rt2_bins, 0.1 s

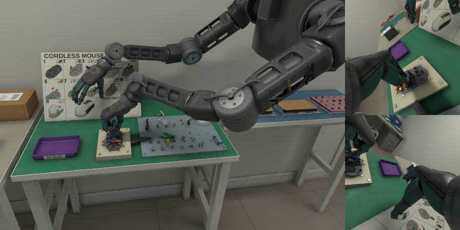R 717 -188 113, 23 -2 -97, 71 68 16, 96, tips 15 -12 123, 21 106 124, 4 106 125, -13 107 122. L 625 -14 55, 0 0 -100, -100 2 0, 0, tips 15 -39 125, 17 -50 125, 7 -43 70, -10 -41 62. Base. Camera 581 784 587, -19 -84 -50, -98 19 5

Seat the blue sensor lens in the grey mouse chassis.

0 128 128 128 128 128 128 0 128 128 128 128 128 128 128 128 128 128 128 128 128 128 127 128 128 128 255 128 128 128 128 128 128 128 128 128 128 128 128 128 128 128
